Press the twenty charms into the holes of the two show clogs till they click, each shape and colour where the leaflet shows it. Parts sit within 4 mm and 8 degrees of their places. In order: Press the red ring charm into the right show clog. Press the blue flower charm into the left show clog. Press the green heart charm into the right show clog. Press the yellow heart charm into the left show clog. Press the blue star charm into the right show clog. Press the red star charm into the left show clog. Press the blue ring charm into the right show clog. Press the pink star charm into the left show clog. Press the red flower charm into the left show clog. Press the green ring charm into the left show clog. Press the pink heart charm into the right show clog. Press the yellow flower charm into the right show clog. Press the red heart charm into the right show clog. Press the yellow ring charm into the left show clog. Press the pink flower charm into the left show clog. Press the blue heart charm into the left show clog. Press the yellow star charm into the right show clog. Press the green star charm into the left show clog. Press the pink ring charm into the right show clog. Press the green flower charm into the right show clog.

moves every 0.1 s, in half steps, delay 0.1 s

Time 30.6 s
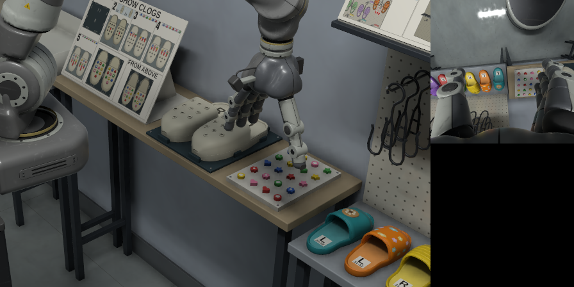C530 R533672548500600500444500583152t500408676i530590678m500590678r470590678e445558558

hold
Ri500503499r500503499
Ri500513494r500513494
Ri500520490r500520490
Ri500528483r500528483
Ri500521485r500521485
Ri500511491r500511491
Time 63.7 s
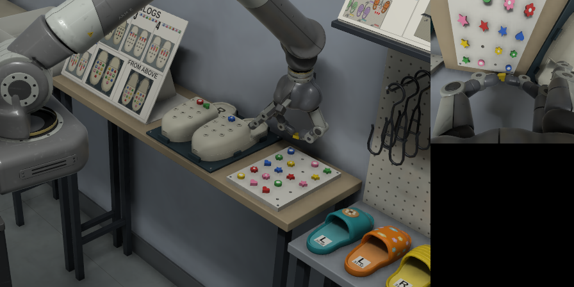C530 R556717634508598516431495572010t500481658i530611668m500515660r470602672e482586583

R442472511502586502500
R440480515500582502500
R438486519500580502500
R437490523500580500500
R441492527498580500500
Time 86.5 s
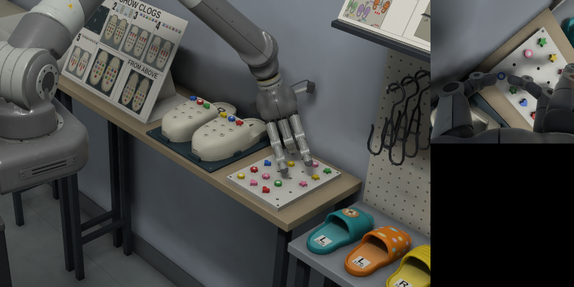C530 R558732641538593496501495400020t500477658i530623658m500520660r470624657e453608638

R500500500500500500500
Rr500501499
hold
hold
R500508500
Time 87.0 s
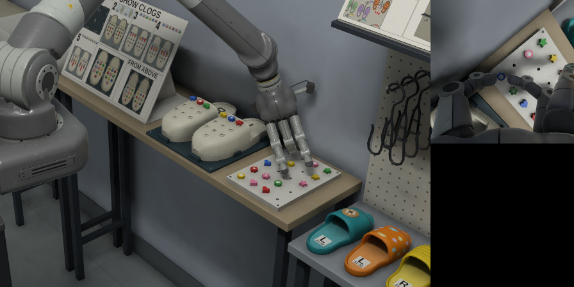C530 R558732641538593496501495400020t500477658i530623659m500520660r470625656e453608638

R500516500
R500516500
R500510500
R498506500
hold
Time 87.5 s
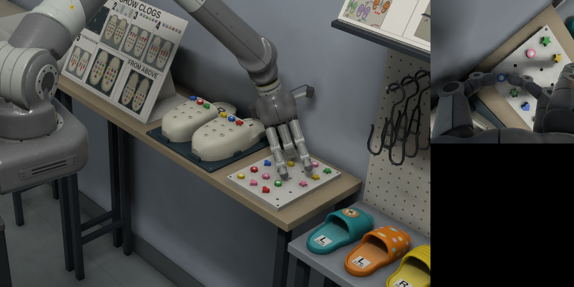C530 R558735641538593496501495400020t500477658i530623659m500520660r470625657e454610638

hold
Rt500504500i500502498m500496500
Rt500505500m500495500
Rt500505500m500495500
Rt500504500m500495500
Rt500499500m500499500
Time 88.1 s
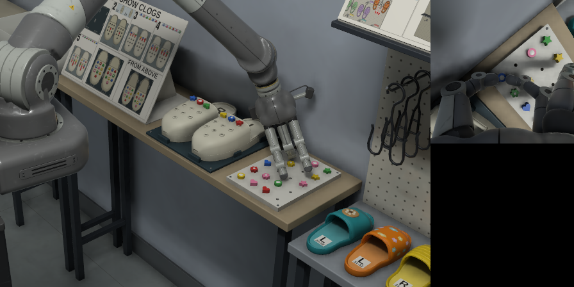C530 R558735641538593496501495400012t500481659i530622660m500516661r470625657e454610638

Rt500500499i500501499m500496498r500497502
Rt500502498i500497502m500495497r500493506
Ri500494505r500493506
Rt500503498i500494505r500492506
Ri500496503m500495498r500492506
R500500500500500500500r500492506
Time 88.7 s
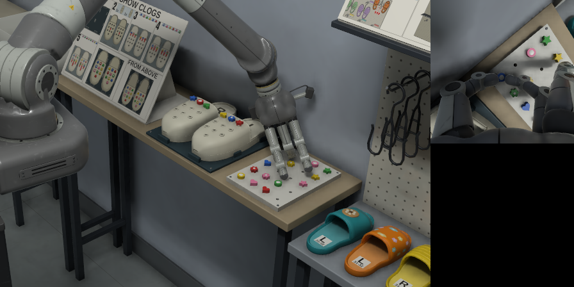C530 R558735641538593496501495400011t500481658i530614666m500515660r470620661e454610639

Ri500498501r500492506
hold
R502494500i500497502r500492506
R502486500i500495503
R500476500i500495503r500492505
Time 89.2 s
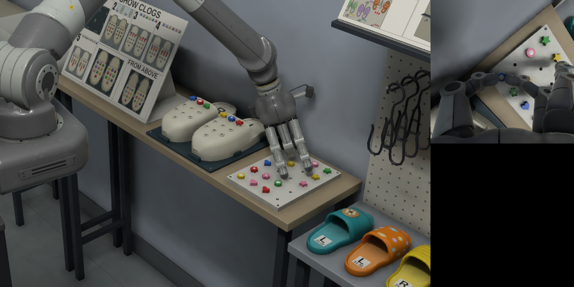C530 R558734641537593495502494400011t500481658i530610669m500515660r470614665e453610639

R496468502502498500500r500492505
R480462510500482500500i500496502r500492505
R458458519500464500500r500492504
R435456529500446500500i500496502
R421456536500434502500i500496502
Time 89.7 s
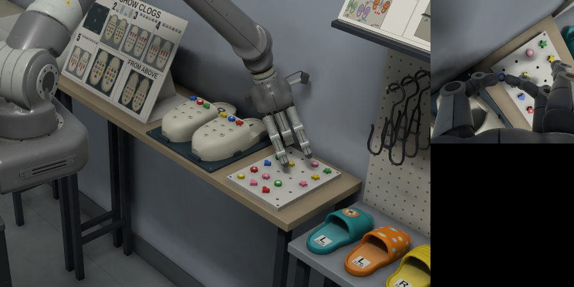C530 R551724645538592503521495402011t500481658i530604672m500515660r470601673e450593630

R409458542500426502500
R401460546500418502500
R395464548500412502500
R395470550502410502500
R393478552502412504500
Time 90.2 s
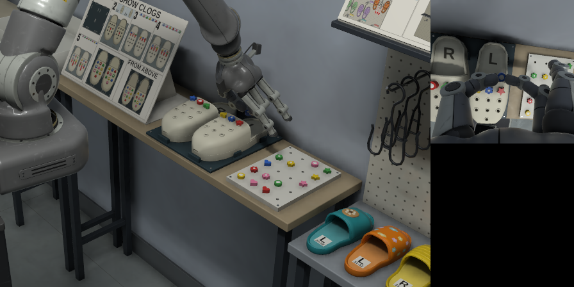C530 R524713658526593528583494445011t500481658i530600674m500515660r470600673e452573604

R395488550500414504500
R401500548500420504500
R411510542500430504500
R425516536500442504500
R441518529502454504500
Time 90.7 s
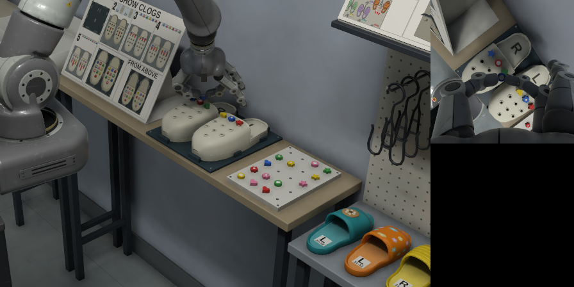C530 R499712670502593537599494511011t500481658i530600674m500515660r470600673e455571597

R470512515502476504500
R492504504500494502500
hold
hold
R496510506
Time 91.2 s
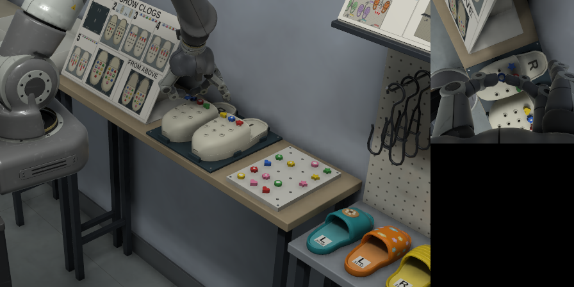C530 R490714674493593537595495532011t500481658i530600674m500515660r470600673e458573598

R490516514
R490516512
R494512506
R498512500
R500512500
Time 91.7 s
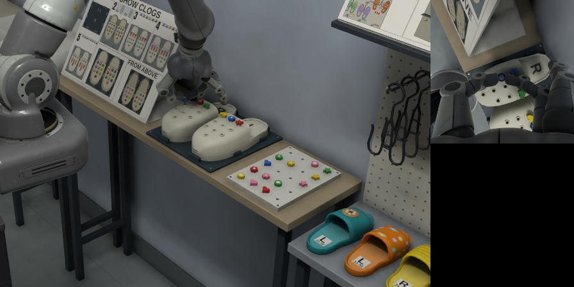C530 R488717676492593537595495532011t500481658i530600674m500515660r470600673e460575601

R500510500
Rt500502499m500496498
R500502500t500501500m500499500
Rt500499500m500501500
Rt500498500m500503500
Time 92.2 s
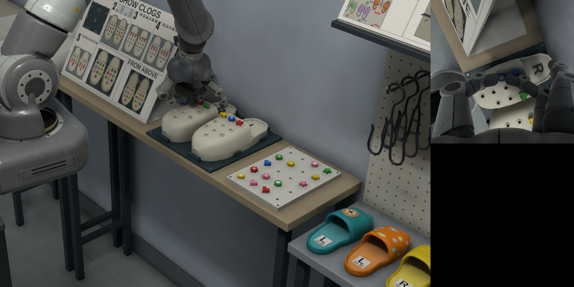C530 R489719676492593537595495532011t500481658i530600674m500515660r470600673e461576601

Rt500497500
Rt500498500
hold
R500496500m500503501
R500494500
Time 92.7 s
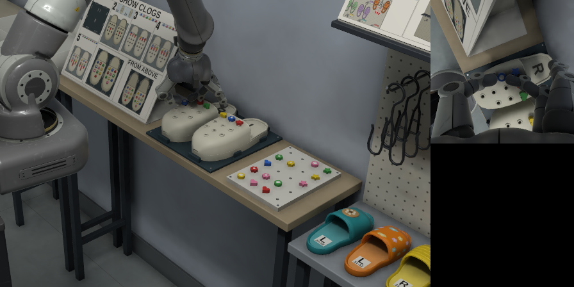C530 R488719676492593537595495532015t500478658i530600674m500516659r470600673e461576601

R500490500i500503498m500503501r500503498
R502488498t500501500i500513492m500501500r500513493
Ri500516490r500518489
R500498500i500515490r500517489
Ri500512491r500512491
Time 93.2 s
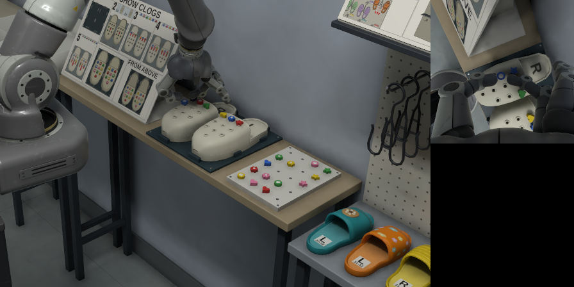C530 R489717676493593537595495532017t500479658i530613666m500519660r470614665e459575600

Ri500509493r500507494
Rt500504500i500506495m500496500r500505496
Rt500505500m500495500
Rm500495500
Rt500504500m500495500
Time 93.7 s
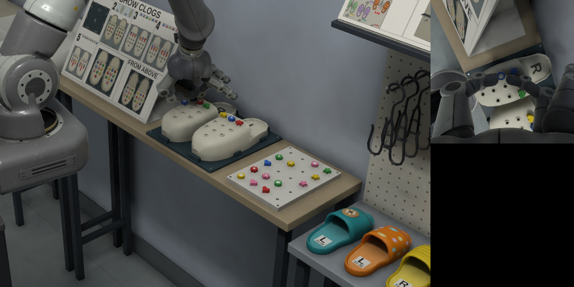C530 R489717676493593537595495532012t500482658i530624658m500516660r470625657e459575600

Rt500503500m500495500
Rt500503500m500495500
Rt500504500m500495500
Rt500504500m500496500
Rt500504500
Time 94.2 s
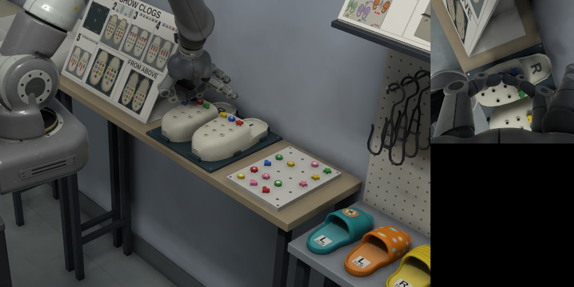C530 R489717676492593537595495532000t500487658i530624657m500509660r470625657e459575600

R500504500t500501499m500497499
R500510500t500502498i500495504m500495497r500497503
R500512500i500493506r500495505
R500512498t500503499i500492506m500494497r500494505
R500514500t500505498i500492506m500491496r500494505
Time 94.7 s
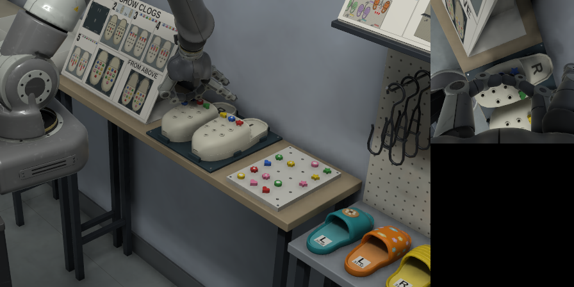C530 R489718676493593537595495532000t500488657i530619661m500507660r470622660e460576601

R500516500t500506497i500492506m500489494r500494505
R500520500i500492505r500495504
R500522500i500492505r500495503
Rt500505499i500492505m500490496r500495503
Ri500492505r500497502
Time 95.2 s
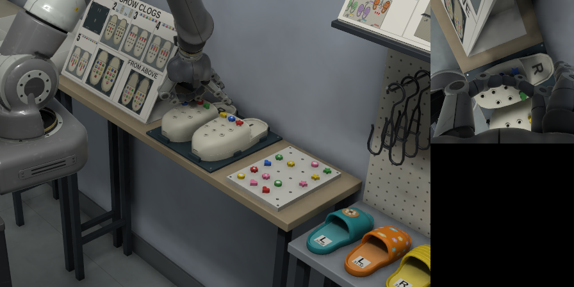C530 R489719676493593537595495532000t500489655i530607670m500507658r470610669e461576601

Ri500492505r500494504
Ri500493504r500494504
R500520498r500496502
R500522498
R500526498r500499500
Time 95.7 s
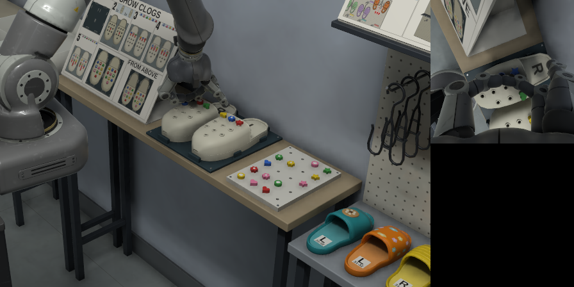C530 R489719676493593537595494532000t500489655i530597676m500507657r470603673e461576601

Ri500499500r500497502
Rr500495502
Ri500499500r500496502
Ri500498500
R500524498r500497501
R500514498
R500502498e498500502
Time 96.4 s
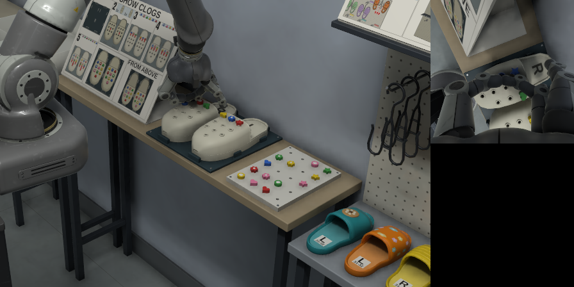C530 R489719676493593537595495532000t500489655i530594676m500507658r470596676e460576601

R500492498r500498501e494494500
R500484500500502502500i500501500r500499500e488490498
R498482500494514500500t500502499i500508496m500495497r500507497
R498486500486528500500t500495500i500520489m500505499r500519489
R494492502480536502500t500491501i500523486m500511500r500519489e441494545
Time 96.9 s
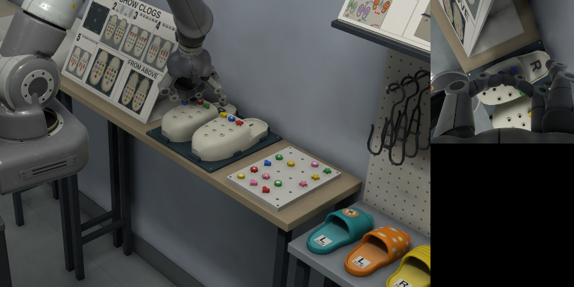C530 R489716675495594534597496525000t500488657i530598674m500507660r470599674e456574602

R498500504476542501500t500491502i500520487m500511501r500516489e445504551
R504506506478540502500t500494501i500513490r500514489
R504510508482532504500i500507494
R502508506488518502500r500507495
hold
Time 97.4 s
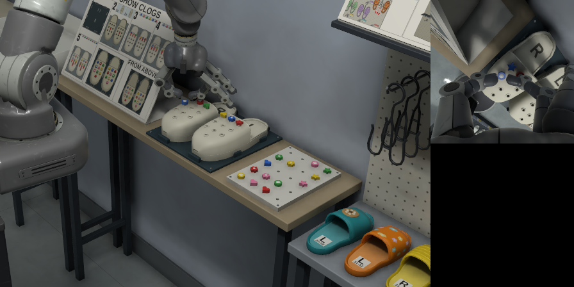C530 R489717676500599517600501491015t500480658i530624658m500518660r470623658e443576615

hold
hold
Rt500505500m500496500
Rm500495500
Rt500505500m500495500
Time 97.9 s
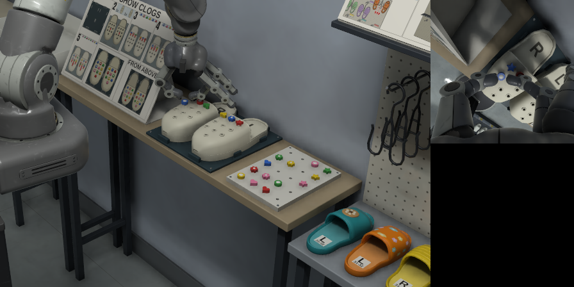C530 R489717676501599516600500491010t500482658i530624657m500516660r470625657e442576616

Rt500504500m500495500
Rt500503500m500495500
Rt500503500m500495500
Rt500504500m500495500
Rt500504500
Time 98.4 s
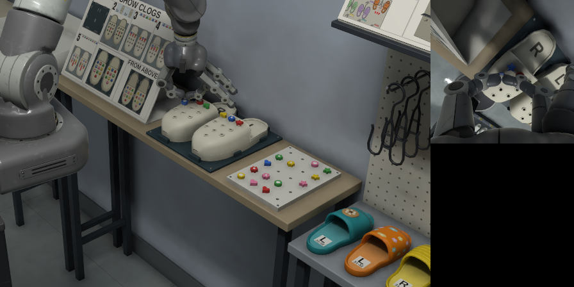C530 R489717676501599516600500491000t500487658i530624657m500508661r470625657e442576616

Rt500504500
R500506500t500501499i500499501m500496498r500498502
R500510498t500502498i500495504m500495497r500495504
R500512500i500494505r500494505
R500510500i500494505m500496498r500494505
R500512500t500504498i500495504m500493496r500493505
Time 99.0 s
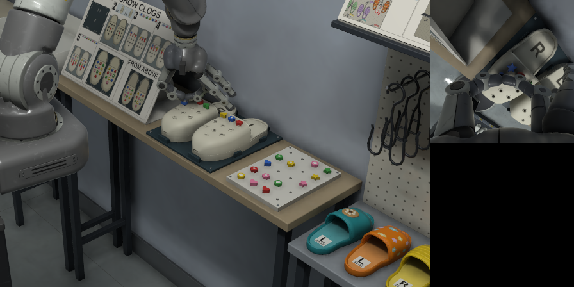C530 R489719676501599516600500491000t500488657i530621660m500507660r470620661e443577617

R500516500t500506497i500493505m500489494r500492506
R500518500i500492506r500492506
R500518500i500492505r500492505
Ri500492505r500492505
R500518498i500492505r500492505
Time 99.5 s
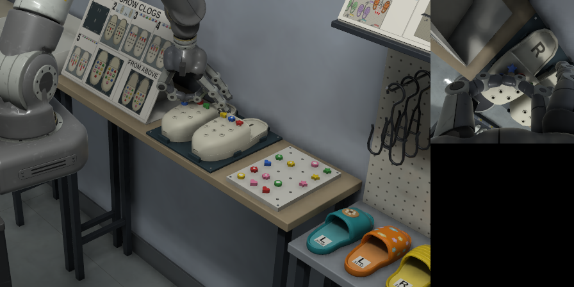C530 R489719676502599516600500491000t500489656i530609668m500506658r470608669e443578618

Ri500492505r500492505
Ri500492504m500490496r500493504
Ri500492504r500496502
R500508500i500494503
R500498500r500499500
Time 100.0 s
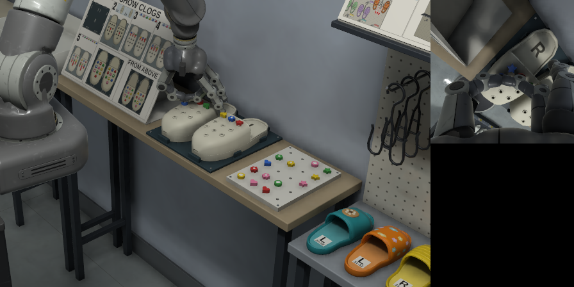C530 R489719676502599516600500491000t500489656i530597675m500506658r470599675e443577618

R500484500t500502500i500506497m500496498r500506496
R502472496t500494501i500519489m500506500r500516490
R516470480500502500500t500489502i500520488m500513501r500521486
R537478463498506502500i500516489m500513501
R555486447496508502500t500493500i500513490r500512491
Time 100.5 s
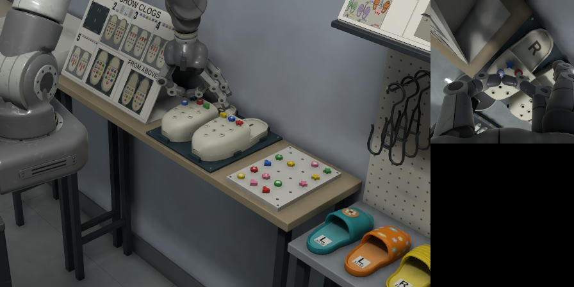C530 R491714674501599515599500490009t500482658i530613666m500514660r470615664e443574613

R565492435496510502500i500510492r500507494
R574498428496512500500
R582504418494514500500
R588510412494514502500
R590514412494514502500r500503497
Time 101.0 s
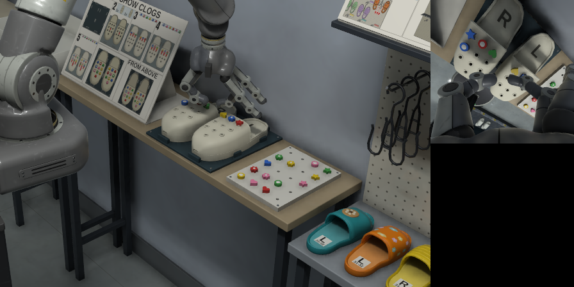C530 R509713656502599512598500480020t500478657i530624657m500521660r470620661e449574609

R590520410494514502500r500503497
R590526410494516502500r500503497
R592530412494516500500r500503497
R590532412494516500500r500503497
R586534414494514502500
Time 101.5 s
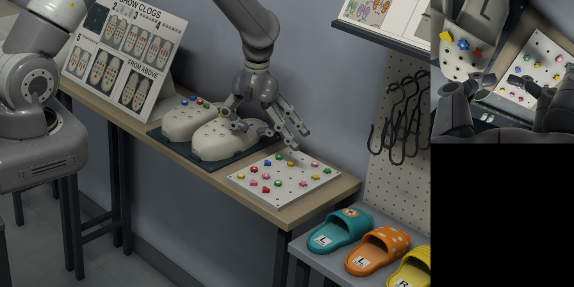C530 R537720629501600505593501465020t500477658i530625657m500521660r470617664e469584605

R584536420494512502500r500505496
R578538428496512500500
R567536433496512500500r500505496
R555532445496510500500r500505496
R543526459498506498500r500504496
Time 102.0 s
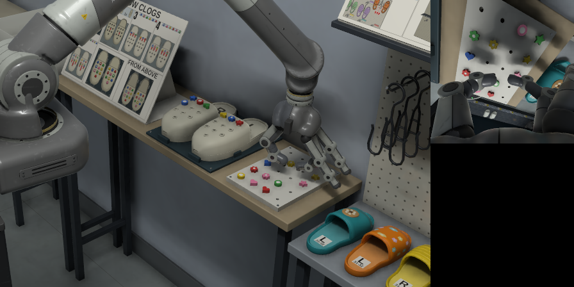C530 R558730608499600500589501453020t500477658i530625657m500521660r470621661e484598600

R522516478
R506504492500502498500r500504496
hold
hold
R500506504
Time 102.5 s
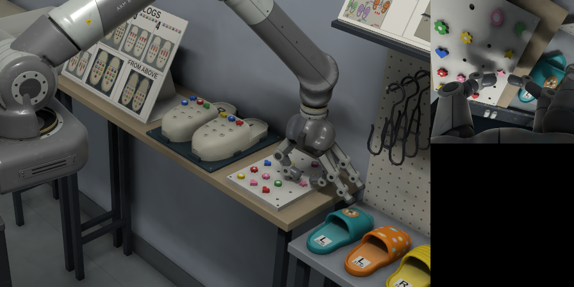C530 R562733604499600500587501451020t500477658i530625657m500521660r470621660e487600599

R500510506
R500512504
R500510500
hold
R498502500
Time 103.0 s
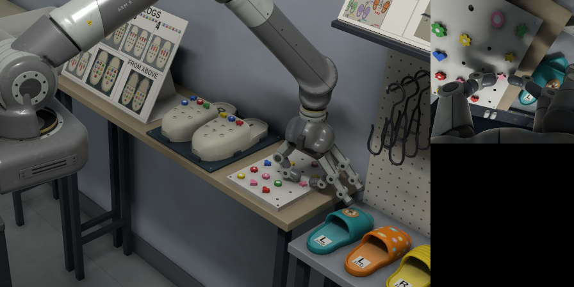C530 R562735604500600500587500451020t500477658i530625657m500521660r470621660e487602600

Rt500504500m500495499r500503497
R500500500t500505500
Rm500495500
Rt500504500m500495500r500504496
Rt500499500m500499500
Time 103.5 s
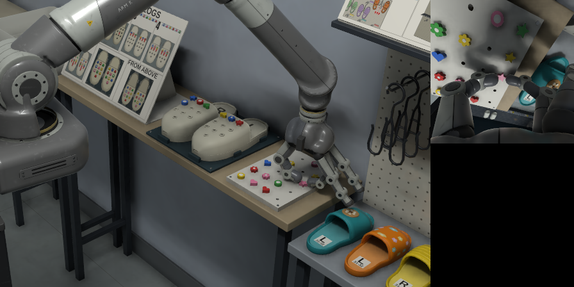C530 R562735604500600500587500451012t500481658i530625657m500516660r470620661e487602600

Rt500501499i500496503m500497498r500502498
Rt500501498i500493506m500496497r500498502
Rt500503498i500493506m500495498r500496504
Ri500492506r500495504
Ri500492506r500495504
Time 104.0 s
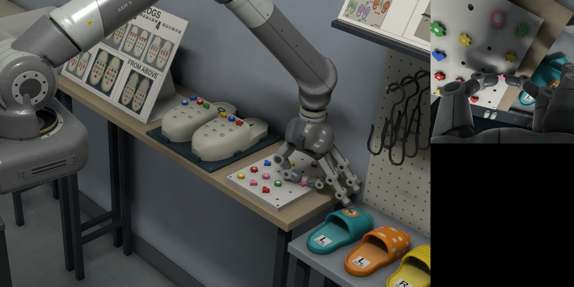C530 R562735604500600500587500451012t500480658i530617663m500516660r470615665e487602600

Ri500492506r500496503
Ri500492505
R500494500i500492505
R500486500
R500474500i500494503
